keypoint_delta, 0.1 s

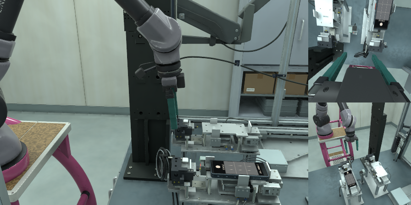R 56 387 777, 12 99 -1, -10 0 -99, 80. Camera 754, -1 40 92, 100 1 0

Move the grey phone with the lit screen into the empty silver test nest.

R544515478507499499507498499
